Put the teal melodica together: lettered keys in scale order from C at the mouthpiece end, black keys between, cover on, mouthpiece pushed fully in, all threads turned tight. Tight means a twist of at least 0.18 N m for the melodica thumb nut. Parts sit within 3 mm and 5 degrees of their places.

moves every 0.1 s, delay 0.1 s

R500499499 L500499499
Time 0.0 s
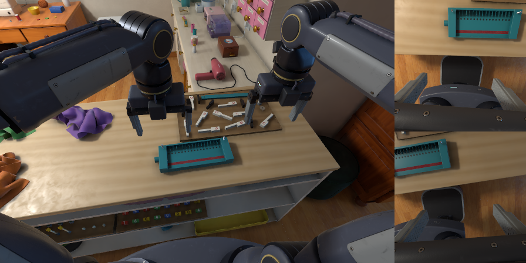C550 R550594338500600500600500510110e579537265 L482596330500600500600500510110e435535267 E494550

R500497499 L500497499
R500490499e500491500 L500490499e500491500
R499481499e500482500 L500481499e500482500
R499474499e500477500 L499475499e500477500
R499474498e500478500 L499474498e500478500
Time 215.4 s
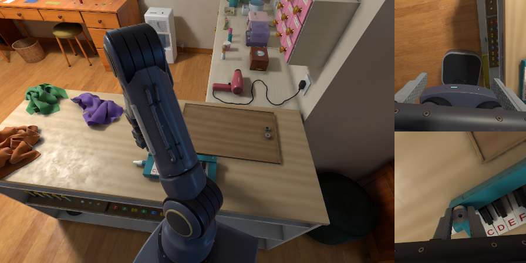C552 R454678361501600500578500437024e475550332 L405595258500600500537500593110e439535188 E432552

R500499499500559500500e486501491
R500499499501554500500
R500499499501535500500
R500499499501514500500
hold
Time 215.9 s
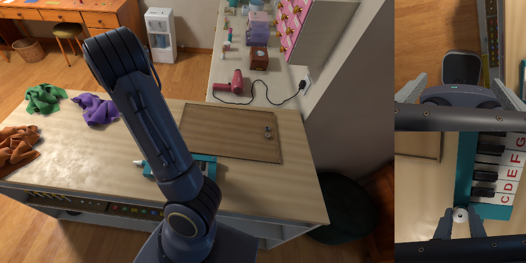C552 R454678361500600500505500400024e468550327 L405595258500600500537500593110e439535188 E432552

hold
R500499499500499500510
hold
hold
hold
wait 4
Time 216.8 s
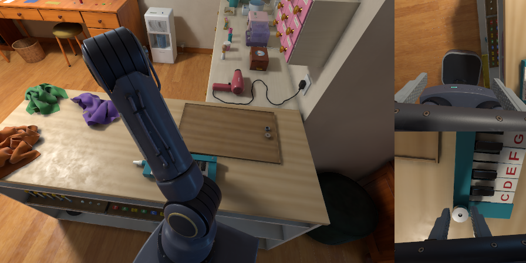C552 R454678361500600500503500400034e468550327 L405595258500600500537500593110e439535188 E432552

R502499499501495500500
R502499499501476500500
R501499499500455500500
R501500499500444500500
R501499500500442500500
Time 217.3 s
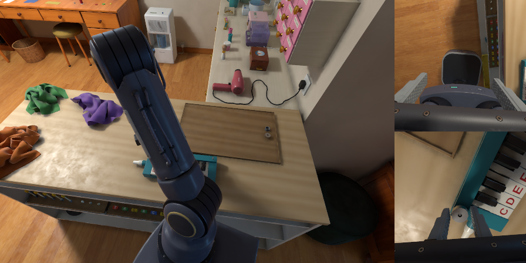C552 R454678361500600501545500411034e470550329 L405595258500600500537500593110e440535188 E432552

R500499499500442500500
R500499499500441500500
R500499499500441500500
R501499499500442500500
R501499499500441500500
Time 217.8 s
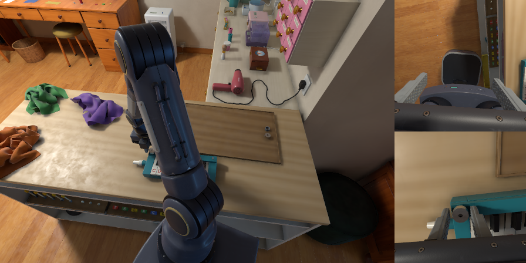C552 R454678361500600501599500485034e479550334 L405595258500600500537500593110e439535188 E432552

R501500499500441500500
R500499499501441500500
R500499499501441500500
R500499499500442500500
R501499499500440499500
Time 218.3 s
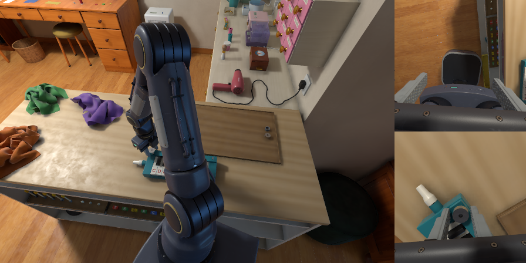C552 R454678361499600501554500584034e486551338 L405595258500600500537500593110e439535188 E432552

R501499499500440500500
R500499499500442500500
R500499499501441500500
R500499499501442500500e514506509
R501499499500441500500
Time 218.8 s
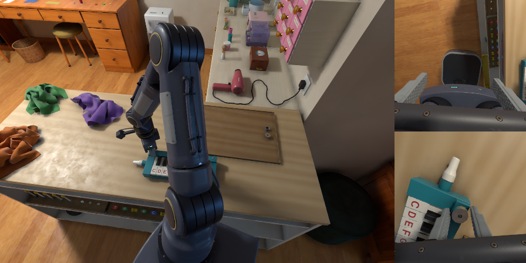C552 R454678361499600500452499588034e492553342 L405595258500600500537500593110e439535188 E432552

R501500499500441500500
R501500499500441500500
R500499499500441500500
R500499499500441500500
R500499499501442500500
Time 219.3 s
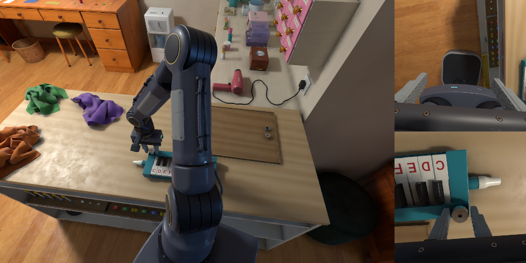C552 R454678361500600499400500502034e499557346 L405595258500600500537500593110e439535188 E432552

R501499499501441500500
R501499499500444500500
R501499499500464500500
R500499499500487500500
hold
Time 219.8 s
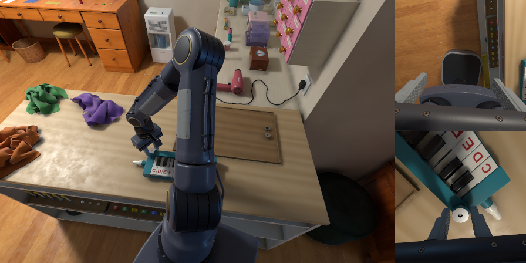C552 R454678361500600500432500426034e503560349 L405595258500600500537500593110e439535188 E432552

hold
R501499499500500501494
hold
hold
hold
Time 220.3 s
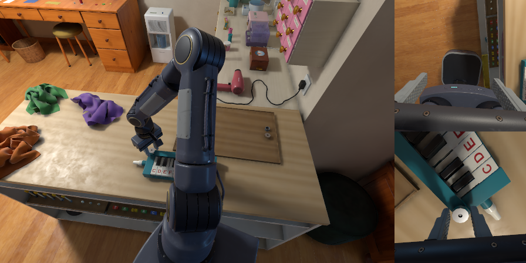C552 R454678361500600500433500426034e504560349 L405595258500600500537500593110e439535188 E432552

hold
R500499499500500500494
hold
R500499499500500500494
hold
R500499499500500500494
R500499499500504500500
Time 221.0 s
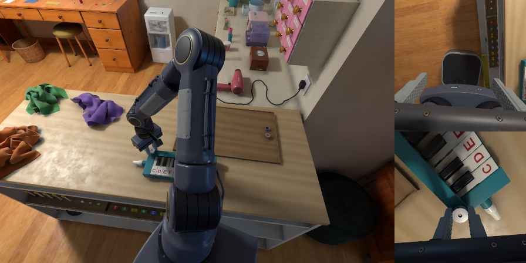C552 R454678361500600500433500426024e504560349 L405595258500600500537500593110e439535188 E432552

R500499499500524500500
R500499499500545500500
R500499499500556500500
R500499499500559500500
R500499499500558500500e491495496
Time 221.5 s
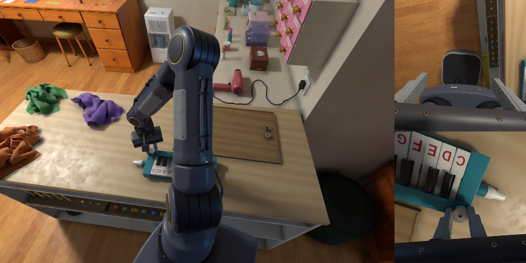C552 R454678361499600500404499471024e501558347 L405595258500600500537500593110e439535188 E432552

R500499499499558500500
R500499499499558500500
R500499499500559500500
R500499499500559500500
R500499499500559500500
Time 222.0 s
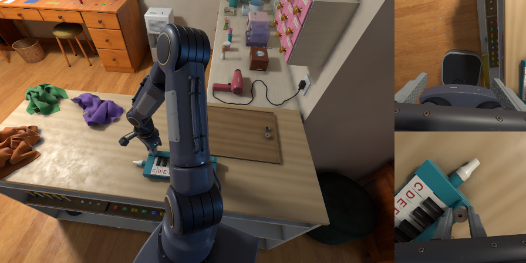C552 R454678361499600500435500576024e495555344 L405595258500600500537500593110e439535188 E432552

R500499499500560500500
R500499499500559500500
R500499499500558500500
R500499499500560500500
R500499499500559500500
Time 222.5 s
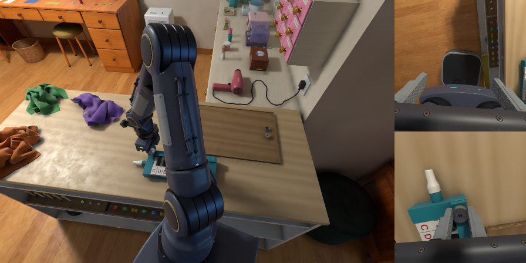C552 R454678361499600501534500594024e489552340 L405595258500600500537500593110e439535188 E432552

R500499499500558500500
R500499499500559500500
R500499499500558501500
R500499499500559501500e489499493
R500499499500559501500
